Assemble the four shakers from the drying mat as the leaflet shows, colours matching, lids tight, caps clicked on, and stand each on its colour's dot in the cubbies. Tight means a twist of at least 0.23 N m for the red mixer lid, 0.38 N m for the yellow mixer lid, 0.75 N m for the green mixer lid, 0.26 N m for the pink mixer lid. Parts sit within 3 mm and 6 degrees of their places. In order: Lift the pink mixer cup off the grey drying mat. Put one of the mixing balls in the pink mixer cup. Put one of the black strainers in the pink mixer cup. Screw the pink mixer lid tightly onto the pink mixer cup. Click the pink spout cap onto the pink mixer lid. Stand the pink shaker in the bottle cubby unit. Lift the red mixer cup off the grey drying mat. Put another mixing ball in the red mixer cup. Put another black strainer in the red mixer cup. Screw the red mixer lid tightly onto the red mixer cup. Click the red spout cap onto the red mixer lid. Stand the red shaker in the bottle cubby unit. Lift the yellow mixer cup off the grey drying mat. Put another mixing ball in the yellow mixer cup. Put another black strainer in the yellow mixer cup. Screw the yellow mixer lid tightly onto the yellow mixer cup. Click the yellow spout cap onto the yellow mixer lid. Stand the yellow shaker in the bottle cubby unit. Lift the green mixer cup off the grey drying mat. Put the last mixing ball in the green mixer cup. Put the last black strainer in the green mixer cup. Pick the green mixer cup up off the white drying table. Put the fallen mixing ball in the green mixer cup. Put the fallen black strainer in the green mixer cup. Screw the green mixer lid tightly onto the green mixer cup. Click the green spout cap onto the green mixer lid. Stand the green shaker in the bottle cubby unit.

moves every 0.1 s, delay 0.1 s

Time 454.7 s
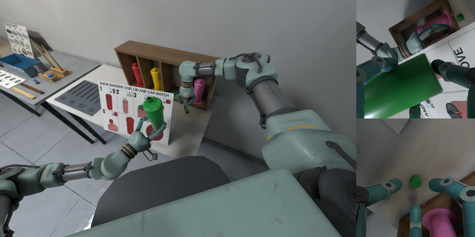C552 R508637390500600500508500600044t500470647i526515646m474515647e556553344 L473609332560501580502600498056t500532645i532482646m466479646e372593265 E485552

R512537505 Lt499488496
R508535503 Lt499488496
R504529500 Lt499488496
R501521499 Lt499488496
R500514498e491511499 Lt499488496
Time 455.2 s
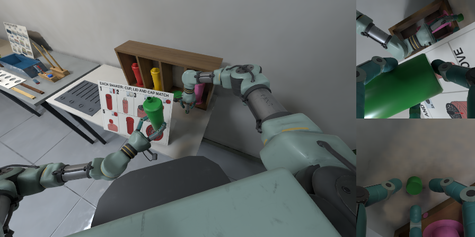C552 R512650391500600500508500600044t500470647i526515646m474515647e555561343 L473609332560501580501600498056t500532645i532482646m466479646e372593265 E485552

Re492505500 Lt499488496
Lt499488496
Lt499488496
Lt499488496
Lt499488496
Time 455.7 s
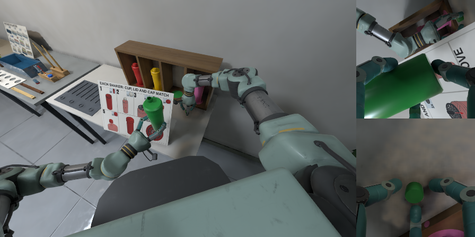C552 R512653391500600500508500600044t500470647i526515646m474515647e554563343 L473609332560501580502600498056t500532645i532482646m466479646e372593266 E485552

Lt499488496
Lt499488496
Rt500504500i497498500m504498500 Lt499488496
Rt500512500i490494500m510494500 Lt499488496
Rt500512500m510494500 Lt499488496
Rt500512500i490494500m511494500 Lt499488496
Rt500504499i497498499m503498499 Lt499488496
Rt500507496i490494495m510494494 Lt499488496
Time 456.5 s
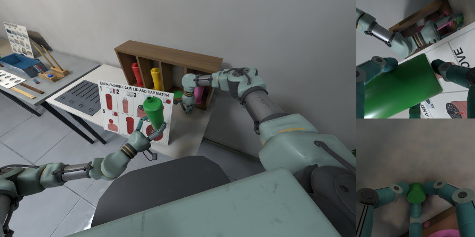C552 R512653391500600500508500600023t500482648i517510647m483510648e554563343 L473609332560501580502600498056t500532645i532482646m466479646e372593266 E485552

Rt500515491i480489487m520488486 Lt499488496
Rt500520488i475485482m526485482 Lt499488496
R501496499i476486484m524486484 Lt499488496
R502483499500501499500 Lt499488496
R504466498501501497500 Lt499488496
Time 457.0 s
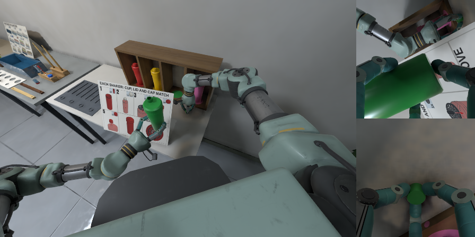C552 R512653391500600500508500600020t500483646i516509645m484509646e554563343 L473609332560501580502600498056t500532645i532482646m466479646e372593265 E485552

R510449497502502491500t500518490 Lt499488496
R516439495504504486500 Lt499488496
R520433492505505482500 Lt499488496
R522431489505505480500 Lt499488496
R521431486504505480500 Lt499488496
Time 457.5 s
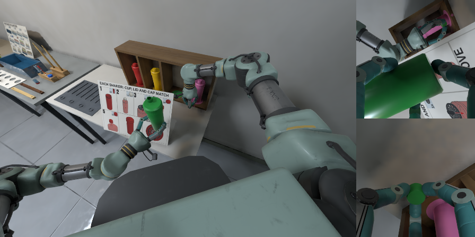C552 R516636391512599503511495599020t500483645i516509645m484509646e556549343 L473609332560501580502600498056t500532645i532482646m466479646e372593265 E485552

R519431484504504481500e494451495 Lt499488496
R516430482503504483500e495454493 Lt499488496
R514430481502503486500 L503499498500501500500t499488496
R511430479501502488500e499459490 L514503494500505500500t499488496
R507430476500500490500e500460488 L527508489500511500500t499488496
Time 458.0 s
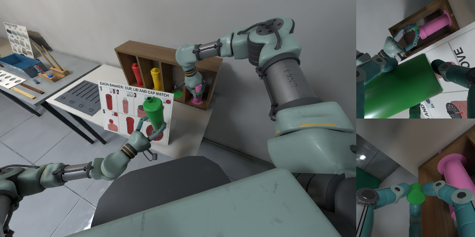C552 R524606384537593508514486598020t500483645i516509645m484509646e557525340 L473609332561501579502600498056t500532645i532482646m466479646e373593266 E485552

R501432472e500458485 L539512484500516500500t499488496
R496434467498497497500 L544514482500518500500t499488496
R489440461497496500500 L542513482500518500500t499488496
R483445455496494503500 L536511484500515501500t499488496
R475453450496493507500 L524507489500510501500t499488496
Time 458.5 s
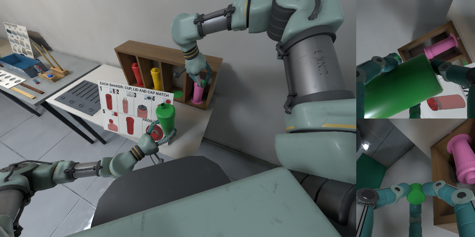C552 R524583374542590508511486598020t500483645i516509645m484509646e558510335 L487614327574501567501600497056t500532645i532482646m466479646e377596270 E485552

R470461447495492510500 Lt499488496
R465470444495491512500i477485484m525487484 L504500497500502500500t499488496
R462477443494490514500e504486490 Lt499488496
R460482443494490516500e504492494 Lt499488496
R459485443493490517500e504496497 Lt499488496
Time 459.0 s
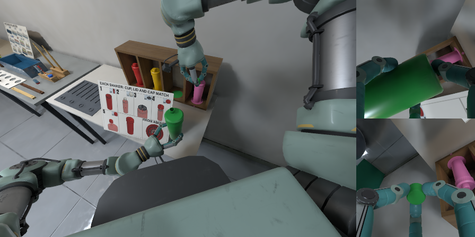C552 R512568354530595507501492600020t500483645i516509645m484509646e559497327 L493616324580501560501600497056t500532645i532482646m466479646e380598272 E485552

R459487444493489517500e502498499 Lt499488496
R460490445494489517500e500501501 Lt499488496
R466498454495490515500 Lt499488496
R474506465496493512500 Lt499488496
R485509480497496508500 L501498499t499488496
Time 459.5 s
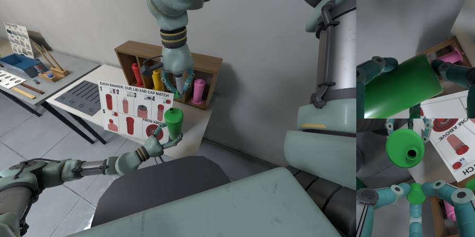C552 R494564331506600502487499599020t500483645i516509645m484509646e560496327 L493616324580501560501600497056t500532645i532482646m466479646e380598272 E485552

R493506490 Lt499488496
Lt499488496
Lt499488496
Lt499488496
Lt499488496
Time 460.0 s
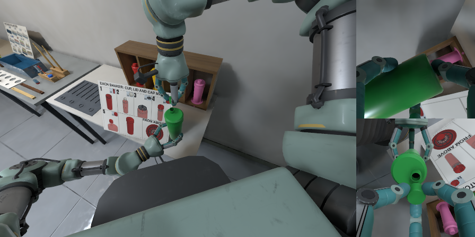C552 R491566328500600500484500599020t500483645i516509645m484509646e560498327 L493616324580501560501600497056t500532645i532482646m466479646e380598272 E485552

R497504496501500499500 Lt499488496
R492512492502500498500 Lt499487496
R491518491503500497500 Lt499487496
R494519494 Lt499488496
R499516498 Lt499488496
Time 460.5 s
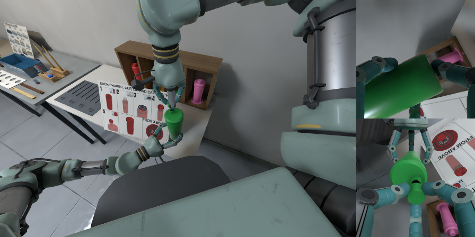C552 R489570326503600502484499599020t500483645i516509645m484509646e557498328 L493616324580501560501600497056t500532645i532482646m466479646e380598272 E485552

R503512501 Lt499488496
R505510502 Lt499488496
R505508501 Lt499488496
R503509500 Lt499488496
R501511499 Lt499488496m536515484
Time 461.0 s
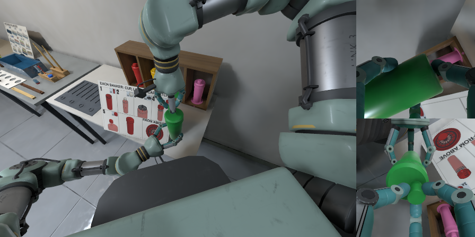C552 R490576327503600503484498599020t500483645i516509645m484509646e556501330 L493616324580501560501600497056t500532645i532482646m466479646e380598272 E485552

R500513498 Lt499488496
R500513498i476487484m524486484 Lt499488496
R500511498 Lt499487496i467506487m536515483
R501511499 Lt499487495m537515482
R502510499 Lt499486495
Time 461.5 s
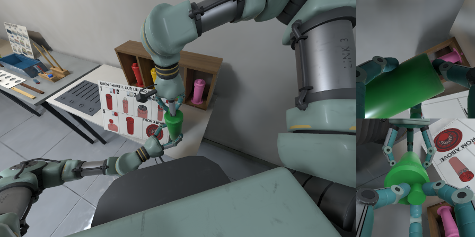C552 R489580327503600503484498599020t500483645i516509645m484509646e555503332 L493617324580502560500600497056t500535646i531484646m466482645e380598272 E485552

Lt499485495m537513483
R502503498
R502496498
R502491498
R501487498
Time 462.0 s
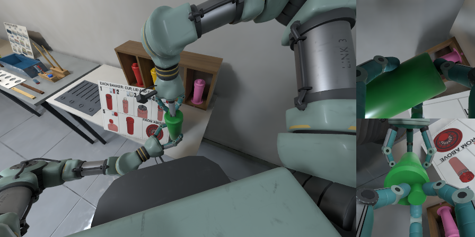C552 R489580327503600503484498599020t500483645i516510645m485510645e555504332 L493616324580502560500600497056t500536646i531485646m466483645e380598272 E485552

R501488498
Lt499485496m536512485
Lt499486496
R500496499 Lt499487496
Lt499488496i467507487m536515484
Lt499488496
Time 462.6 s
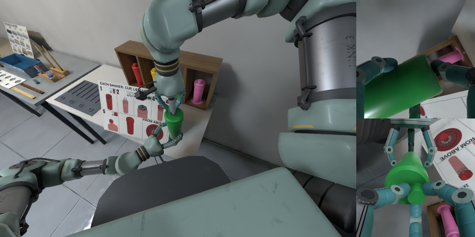C552 R490577327503600503484498599020t500483645i516509645m484509646e556501330 L493615324580501560501600498056t500532645i532481646m466479645e380597272 E485552

Lt499491497i476510491m527513490
Lt500497499i491502498m510504498
Lt500501500i500499500m499500500
Lt500502500i501499500m499499500
Lt500504500i502499500m498499500
Lt500505500i503499500m498499500
Lt500515501i511494500m489495500
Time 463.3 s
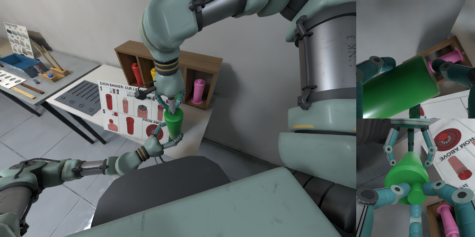C552 R489576327503600503484498599020t500483645i516509645m484509646e556501330 L493616324580501560501600497064t500536645i535480646m463477646e380598272 E485552

Lt500521501i516491500m484492500
Lt500518501m487494501
Li507496500m495498500
hold
Lm501501500
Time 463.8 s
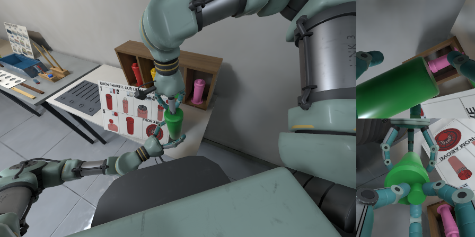C552 R490576327503600503484498599020t500483645i516509645m484509646e556501330 L493616324580501560501600497099t500557647i550471646m450471646e380598272 E485552

L499499498t500501500
L492499493e493496494
R501498499500499500500 L483499486e485494485
R500498498500494500500 L475498479e478492476
R499499498500487500500 L471498477503501502500e475491471
R499499497500480499500 L477496482517502513500e480485484
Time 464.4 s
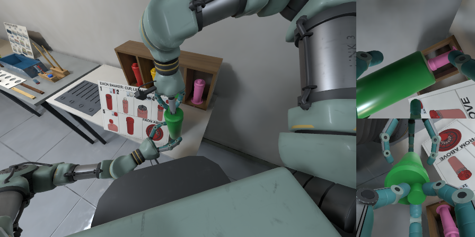C552 R489576326503600503479498598020t500483645i516509645m484509646e556502330 L486616319580501560500600498100t500558647i550471646m450471646e374596266 E485552

R499499497500475499500 L486494491535503526500e487478501
R499499497499472499500 L494492499549505537500e493472516
R499499498499470500500 L498491503556505541500e497469523
R499499497499469500500e500519510 L499491504558506542500e498469524
R499499496499468500500 L499491503559506541500e500469524
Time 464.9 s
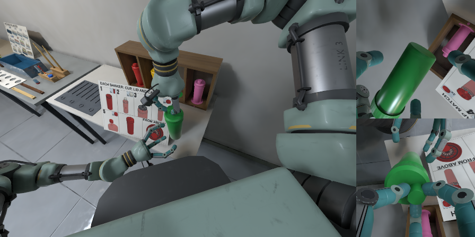C552 R489577326503600503449499586020t500483645i516509645m484509646e556505333 L482614318582502557466582546100t500558647i550471646m450471646e371588268 E485552

R500498495499468499500 L498491502560506541500e501469523
R500499495499468499500 L498491502561506540500e502469522
R500498495500469499500 L498491502561506539500
R500499495499469500500 L498491503561507539500e500478511
R500499496500468500500 L498491503561507538500
